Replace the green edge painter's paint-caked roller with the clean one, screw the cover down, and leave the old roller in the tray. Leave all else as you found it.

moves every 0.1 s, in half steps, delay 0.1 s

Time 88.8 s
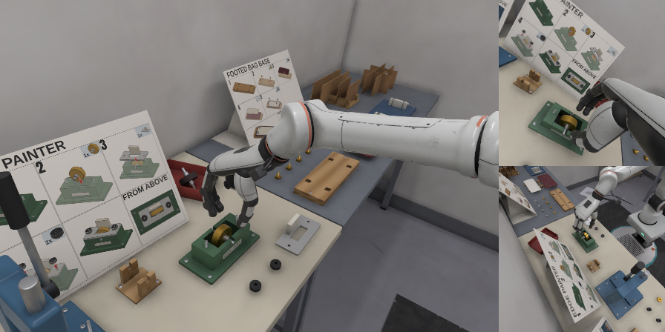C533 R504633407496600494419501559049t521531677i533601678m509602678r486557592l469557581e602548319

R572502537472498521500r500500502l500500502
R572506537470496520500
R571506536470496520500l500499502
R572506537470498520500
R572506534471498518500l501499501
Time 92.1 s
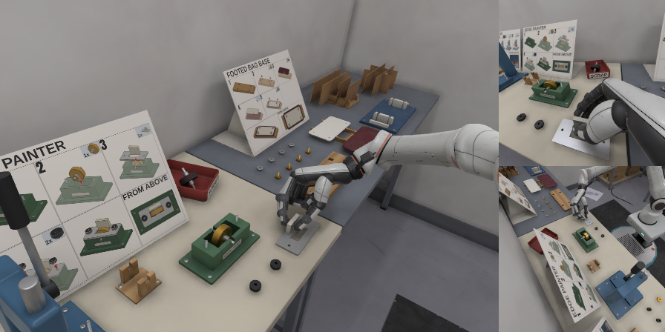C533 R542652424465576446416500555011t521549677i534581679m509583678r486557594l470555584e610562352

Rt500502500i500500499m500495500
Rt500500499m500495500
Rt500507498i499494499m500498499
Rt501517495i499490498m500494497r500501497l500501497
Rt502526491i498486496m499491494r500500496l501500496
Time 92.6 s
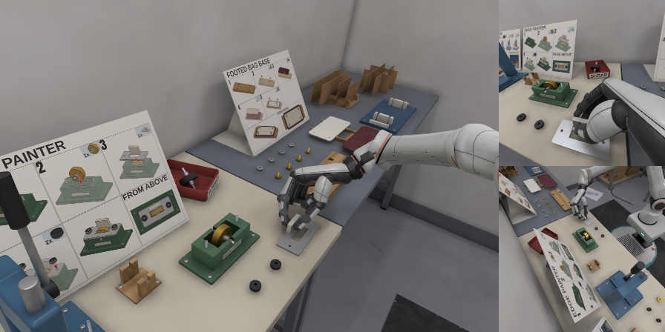C533 R542652424465576446416500555008t521550677i534579679m509580678r486557593l470556584e610562352

Rt503527490i497486495m499489494r500500496l501501496
Rr500500496l501501496
Rr500500496
Rt503526491r500501496l500501497
R501494498r500501496l500501497
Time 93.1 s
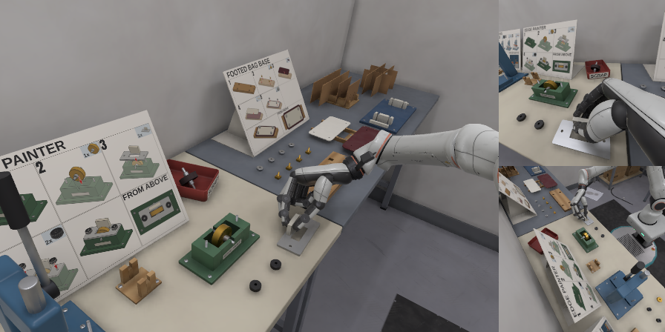C533 R542652424465576446416500555006t521552677i534579679m509580678r486557586l470557578e610562352

R501492498
R500484497r499501496l500501497
R500478497
R501468498
R501458498r500502498l500501498
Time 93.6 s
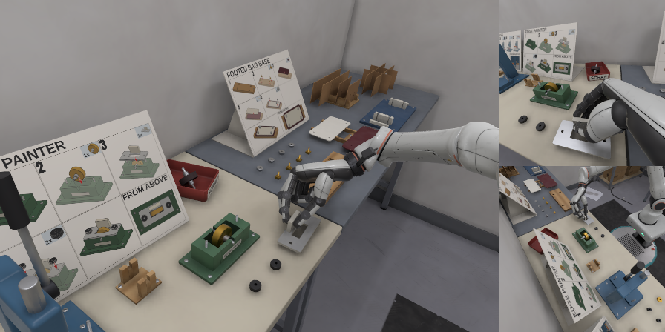C533 R542648424465577446416500555006t521552677i534578679m509580678r486559581l469559574e610561351

R497440498
R491426496
R468428486i497485494r499501499
R442442477500502500500
R421466468500504500500
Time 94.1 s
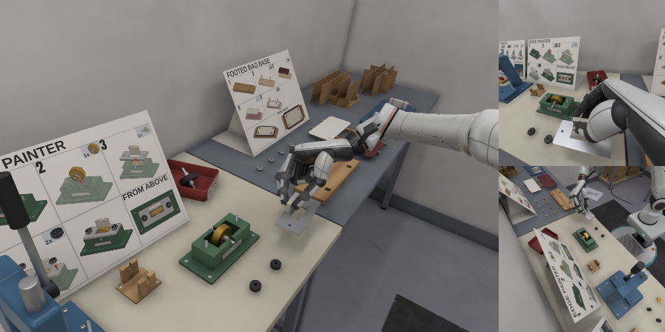C533 R535632421464577447417500556006t521552677i534578678m509580678r485561580l469560572e609557344

R412488467500504500500
R406500465500504500500
R409500464
R412500464502504501500
R415500466502506501500
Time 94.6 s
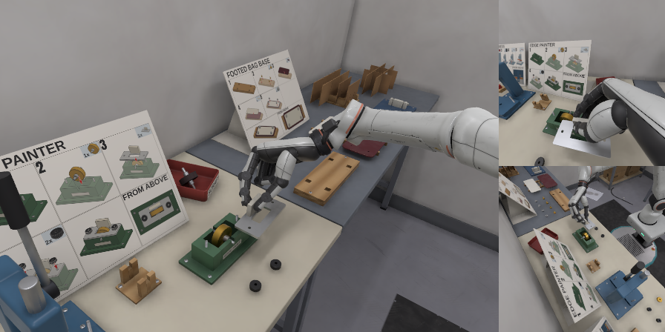C533 R510631413464577447418501558006t521551677i534578678m509580678r485561580l469560572e601555340

R424500471
R435500476
R453500482
R468500486t505526491
R483498492
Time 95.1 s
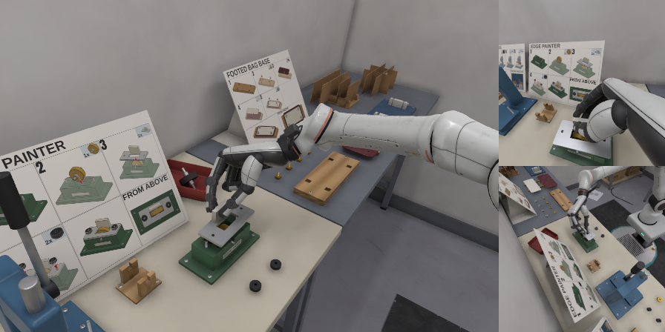C533 R494631407463577448419501559006t521551677i534578678m509580678r485561580l469560572e596556338

R494498498
R500498500
hold
hold
R503498500500502500500
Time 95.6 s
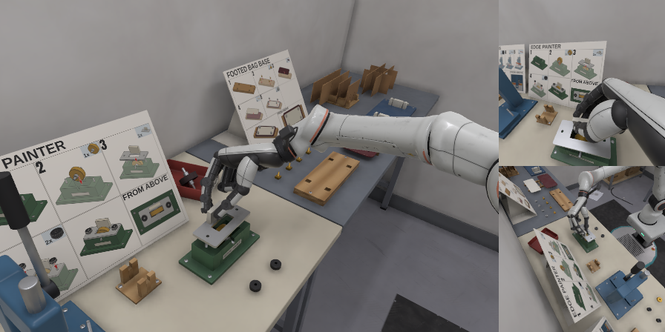C533 R493631407462577448420500559006t521551677i534578678m509580678r485561580l469560572e596556338

R502502501497506500500
R502506501494508498500
R502510501
R501510498
R501510498
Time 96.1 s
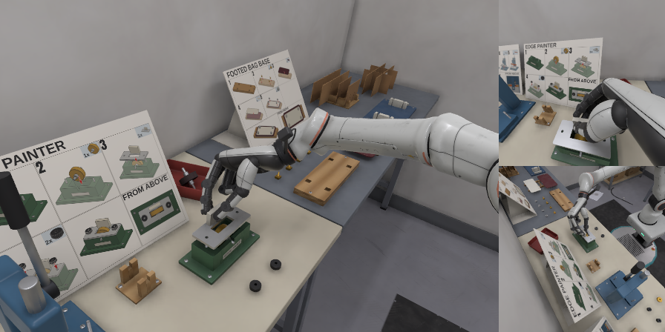C533 R493634407461576448422503563006t521551677i534578678m509580678r485561580l469560572e596556338

R501508498
R503508500
R503508500
R501508498
R501506498
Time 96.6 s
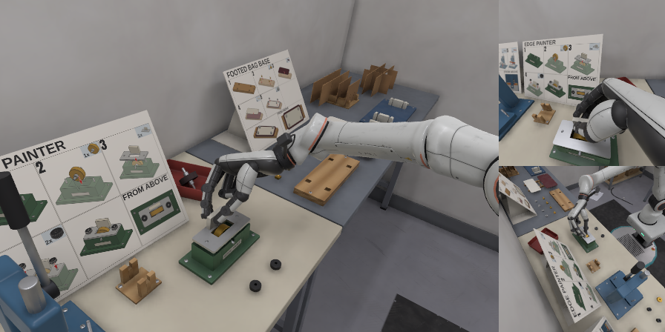C533 R493636407461576448422502563006t521551677i534578678m509580678r485561580l469560572e596556339

R501504498
R503504500t506526491i496485494m499489495
R503506500
R501504498500502500500
R501504498
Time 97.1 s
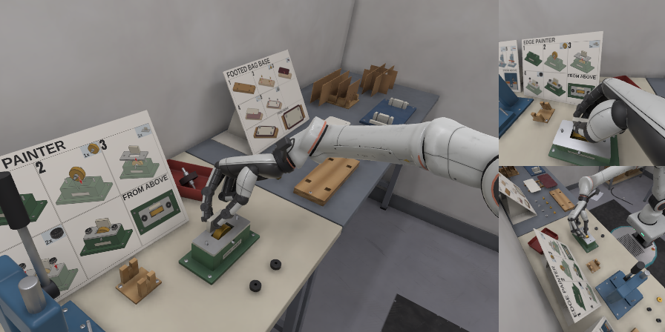C533 R493638407460576448422502563006t521551677i533578678m509580678r485561580l469560572e595557339

R501504498
hold
R501498498
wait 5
R501496498t505522493i497486495m499491496
Rt502509497i499494498m500496498
Rt500499500i500501500m500501500
Rt500499500
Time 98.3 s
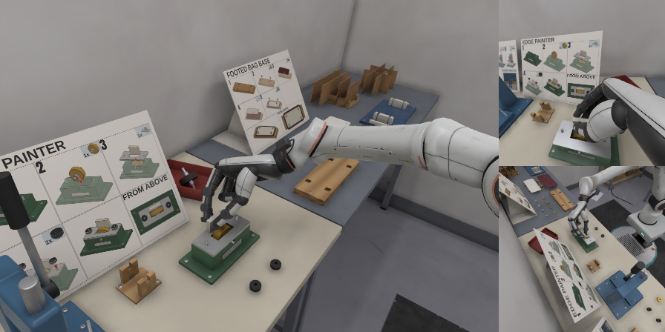C533 R493638407460576448422503563007t521551677i533578679m509580678r485561580l469560572e595557339

Rt500499500i500502500m500502500
Rt501499500i500502500m500502500
Rt501496500i500505500m500504500r500500501l500500501
R501494498t501491500i500511500m500509500r501497504l500499502
R501480498t500487500i500515500m500514500r500497509l501497507
R504466498501498498500t500485500i500517500m500517500r500499506l502495507
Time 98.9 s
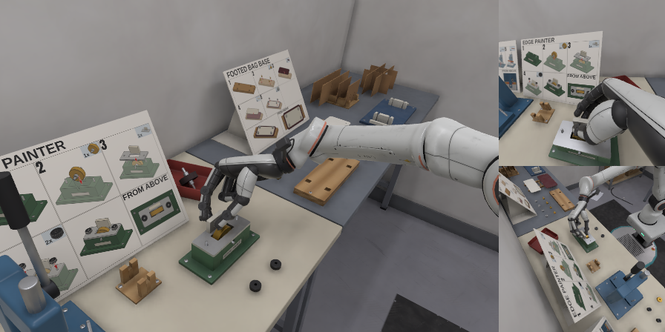C533 R493637407460576448423503563024t521543677i533588679m509589678r486559582l468559574e596556338

R515462484508496496500t500488500i500514500m500513500r500499503l501498507
R527468468516492492500r500500503l500501504
R534482455524488488500l500501504
R537498450526486485500m500501500r500500503
R537506448528484483500r500500503
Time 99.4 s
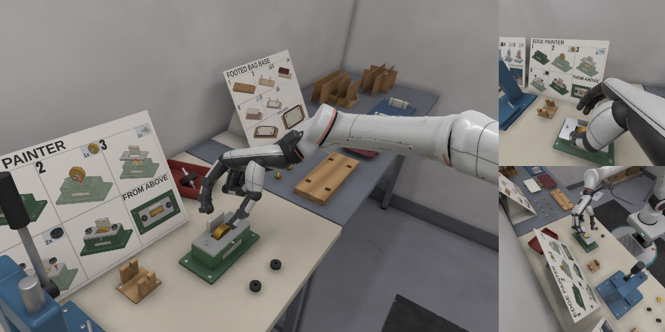C533 R499631400469585457419499558056t521529677i533605679m509608679r486558590l469556583e601550326

R541508446529482482500i500500499m500491498r500500503l501499501
R544512438527482480500m500480497r500500503
R545518434524482481500m501467495
R546524429523480480500m502455494
R548530426522480477500m503439491
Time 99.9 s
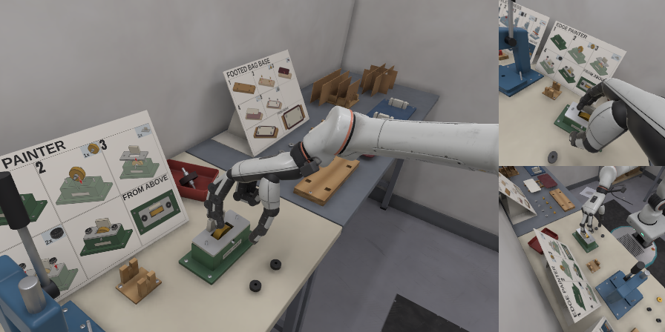C533 R509632391483597483412493548078t521528677i533605678m505650679r486557594l470555585e612545308

R547544428522478474500m504426490
R540560433518478473500m508412493
R532578447506482479500m510404496
R522580471m504438494
R505554496m500512505
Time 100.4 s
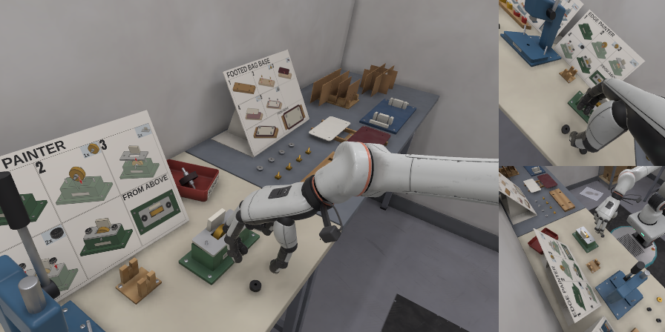C533 R519644378498600502407497536043t521528677i533605678m508580668r486557594l470555585e618544300

R501540498m501524509
R501522498m500519507
R503508500m500509503
R502500501
hold
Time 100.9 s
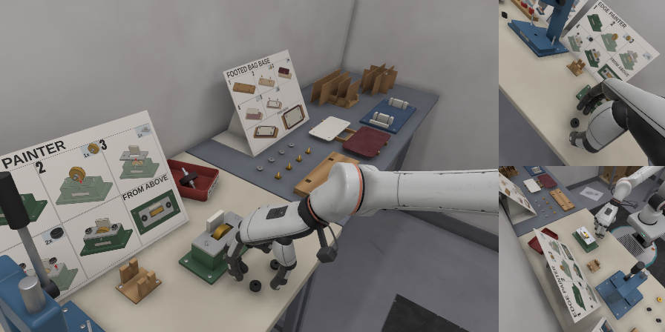C533 R519651378499600500406500535054t521529677i533605678m509604678r486557594l470555585e616544303

R500498500501500498500
hold
R501498498500500500500
hold
hold
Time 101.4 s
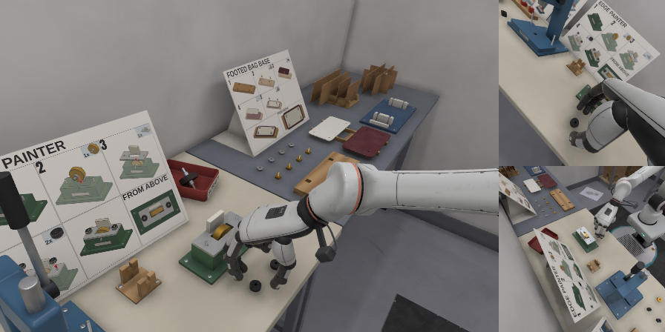C533 R519651378500600500406500535055t521528677i533605678m509604678r486557594l470555585e616544303

R500512500t500505500i500498501m500497500
R500526500t500507500i500496501m500495500
R500528500t500507500i500495500m500495500
R500520500t500506500i500493500m500495500
R501512498t500505500i500493500m500495500
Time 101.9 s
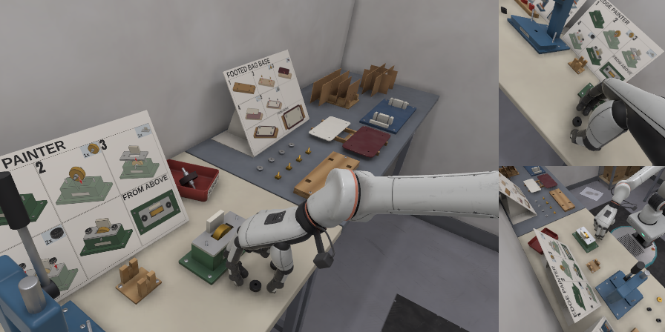C533 R519656378500600500406500535043t522535677i533600678m509599678r486557594l470555585e614544305

Rt500505500i500494500m500495500
Rt500505500i500493500m500495500
Rt500506500i500494500m500495500
Rt500507500i500494500m500495500
Rt500507499i500493500m500495500
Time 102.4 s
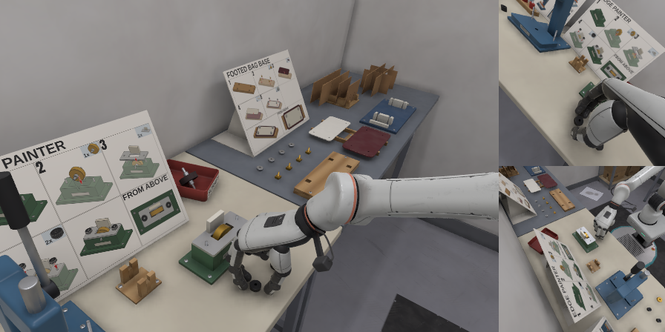C533 R519657378500600500406500535028t522541678i533590679m509591678r486557594l470555585e614544305

Rt500508499i500493500m500495500
Rt500507499i500493499m500495499
Rt500501500m500494500
Rt500504499m500498499r500500499
Rt500510497i499495498m500497498r500500496l501501497
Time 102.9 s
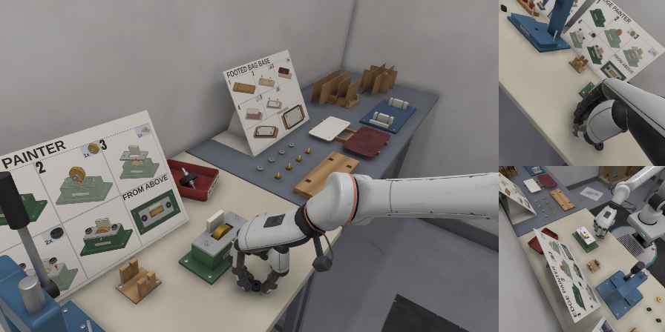C533 R519657378500600500406500535017t522546677i534583678m509585679r486557594l470555585e614544305

Rt501515495i499493498m499495497l501501496
Rr500500496
Rt501514496i498493498m499493498r500500496l501501496
Rm500493497r500500496
Rr500501496l501501497
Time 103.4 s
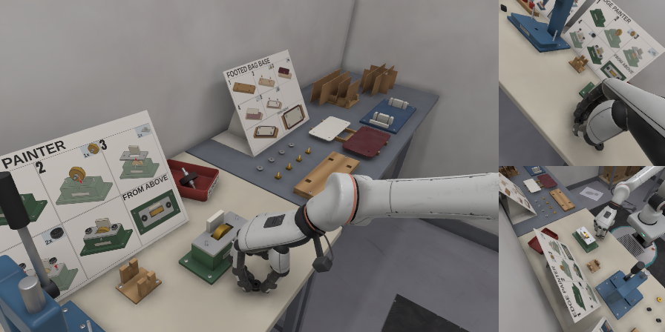C533 R519657378500600500406500535015t521548676i534582678m508585678r486557588l470557579e614544305

Rr500501496l500501497
R502498501
R500494500r499501496l500501497
R500486500
R503478500r499501497l500501497
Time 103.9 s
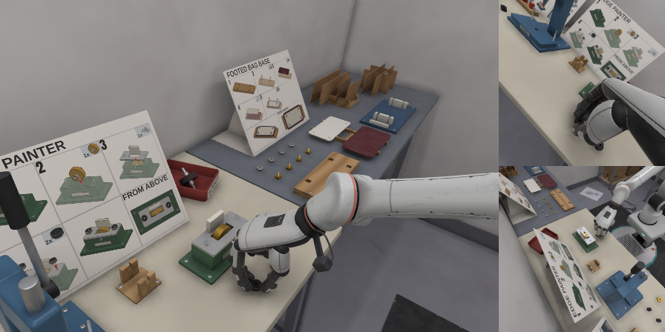C533 R519656378500600500406500535015t521547676i534582678m509585678r486558582l469559575e614544304

R503470500
R500460500r500502498
R496442502
R488428506
R462434517
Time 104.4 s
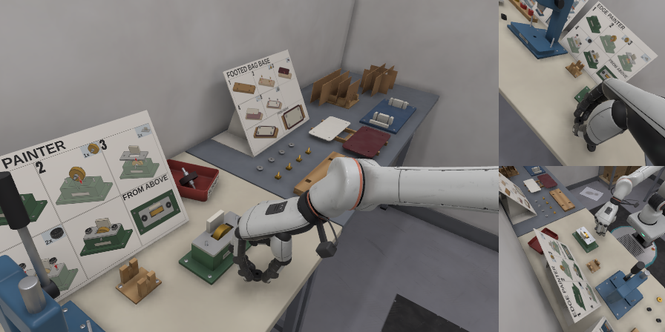C533 R518645378500600500406500535015t521547676i534582678m509585678r486560579l469559572e617544301

R434450528
R421472536
R420486540
R427496540
R442500537
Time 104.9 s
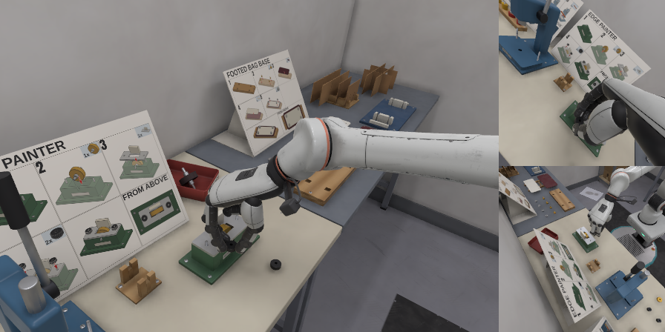C533 R500635387501600499406501534015t521547676i534582678m509585678r486560579l469559572e603547314

R458500529
R470502520
R484500511
R495498504
R502498501
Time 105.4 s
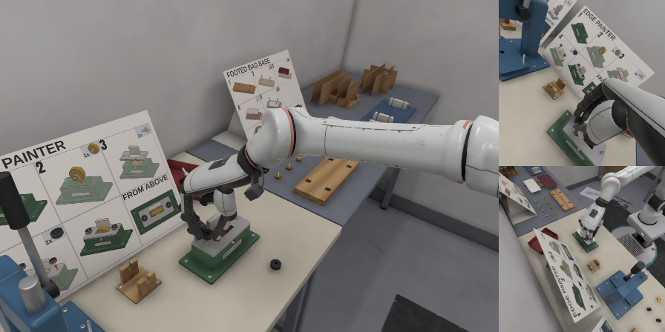C533 R491636393501600500406501534015t521547676i534582678m509585678r486560579l469559572e597549319

hold
hold
hold
hold
R501500498
R502504497
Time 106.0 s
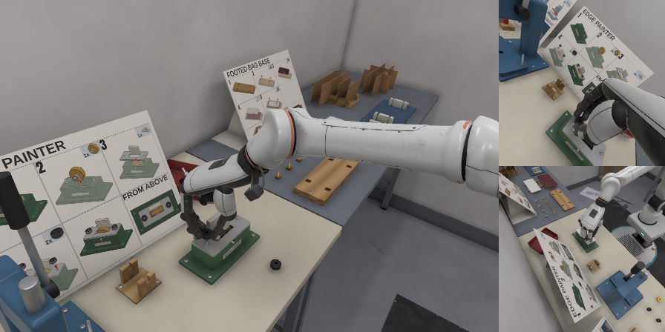C533 R491636393500600500406500535015t521547676i534582678m509585678r486560579l469559572e597549319

R502508497
R502508497
R501506498
R501504498
R501504498
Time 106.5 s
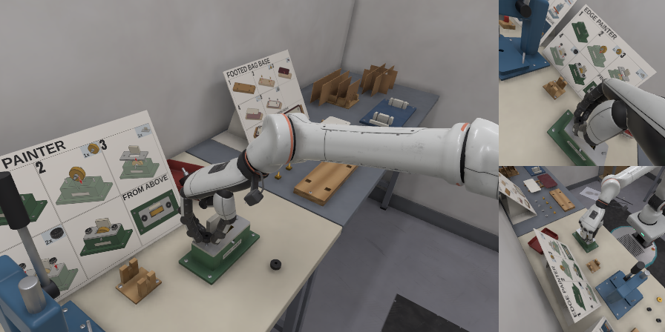C533 R491638393500600500406500535015t521547676i534582678m509585678r486560579l469559572e597549319

R503504500
R503504500
R503506500
R503506500
R503506500
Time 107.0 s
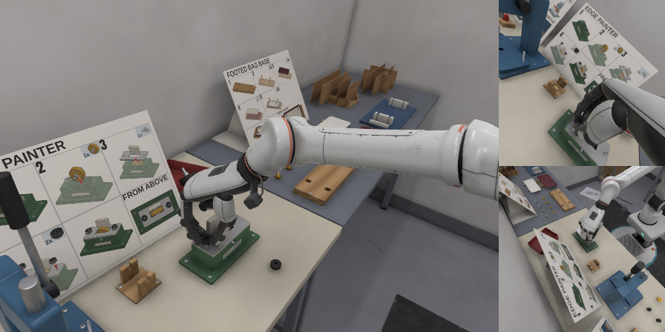C533 R491640393500600500406500535015t521548676i534582678m509585678r486560579l469559572e597549319

R503504500
R503506500
R501508498
R503498500
hold
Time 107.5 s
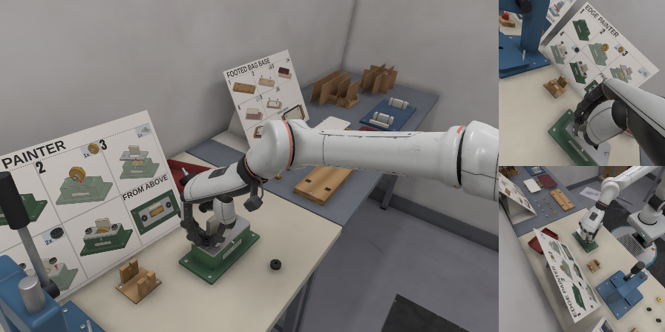C533 R491640393500600500406500535015t521547676i533582678m509585677r486560579l469559572e597549319

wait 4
R503500500t502512497m500495499r500501500
R501502498t501506499i499497499m500498499
Rt500499500i500501500m500500499r500499500
R503502500m500501500r500499500
Rt500499500i500502500m500502500
Rt500498500i500502500m500502500
R502500501t500496500i500504500m500504500
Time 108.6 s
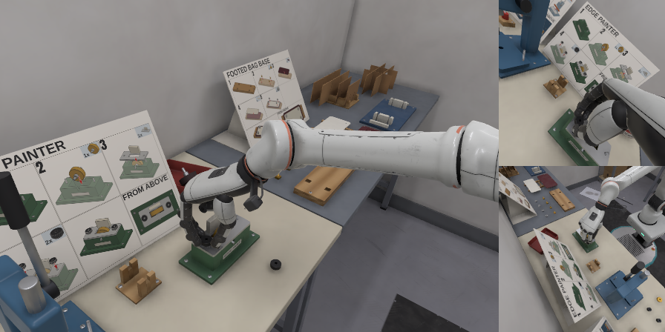C533 R491641393500600500406500535019t521545677i534585678m509587677r486560580l469559572e597549319

R500498503t500491499i500514499m500511500r500498506l501498505
R494498505t500492500i500514500r500498505l500498504
R486500505i500509500m500506500r500498510l501497508
R482500507i500502500
R484498505i500499500r500500506l500500504
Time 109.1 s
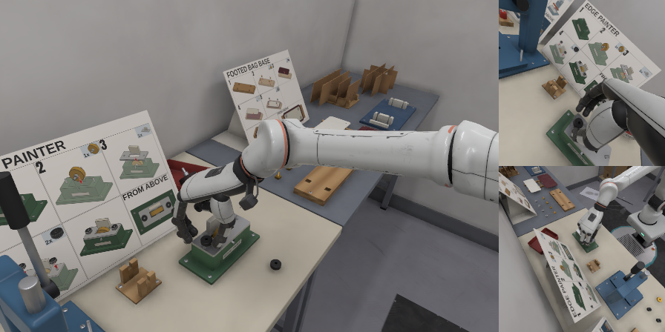C533 R488641394500600500406500535042t521534677i534598678m509598677r486557590l470556580e594550321

R484498495r500500503l500500503
R482498487r500500503
R478498486t502508499l501500502
R474498491t503511499l501500502
R469498502t502514498
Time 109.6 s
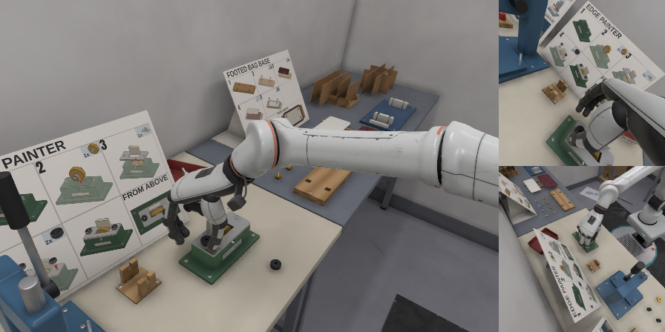C533 R483641392501600500406501535049t522527678i534597678m509598677r486557594l470556584e592551322

R469498514t500515498
R482498527t497513497
R499496534t496506499
R516496529t497500500
R526498519t497497501
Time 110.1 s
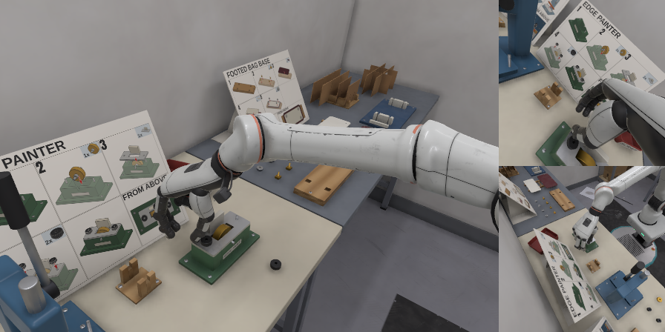C533 R480641398500600500406500535032t522544675i534597678m509598677r486557594l470556585e588554326

R528498509t498494501
R530500500t498491501
R527502490t499488502
R522502481t502486503
R513502472t504486503
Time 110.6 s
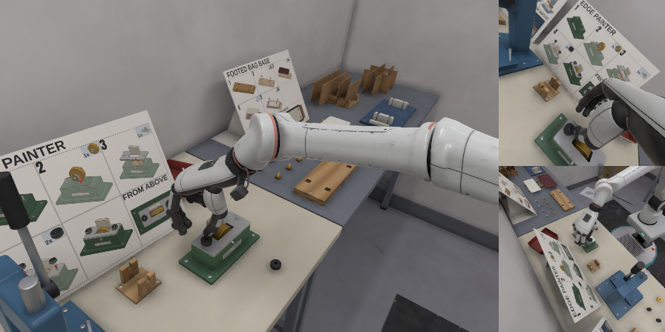C533 R486641399500600500406500534036t515540675i534597678m509598677r486557594l470556585e592552324

R506500469t507489502
R494500471t508495501
R487498478t508500500
R480498483t506504500
R474498488t505506500
